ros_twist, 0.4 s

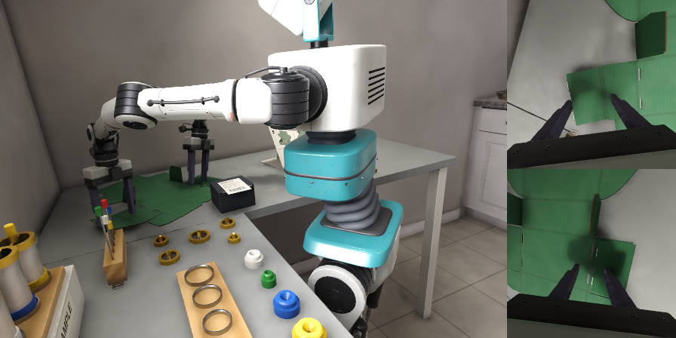R 614 -75 26, 2 25 -97, -3 -97 -25, 59. L 624 282 34, 1 6 -100, -3 -100 -6, 94. Base. Camera -226 771 441, 53 -79 -32, -84 -53 -9

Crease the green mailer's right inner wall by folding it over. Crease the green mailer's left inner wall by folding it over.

right_twist: {linear: {x: 0.000, y: 0.000, z: 0.000}, angular: {x: 0.00, y: 0.00, z: 0.00}}
right_gripper: {position: 0.060}
left_twist: {linear: {x: -0.002, y: -0.044, z: 0.103}, angular: {x: -0.63, y: 0.03, z: 0.00}}
left_gripper: {position: 0.093}
cmd_vel: {linear: {x: 0.000, y: 0.000}, angular: {z: 0.000}}
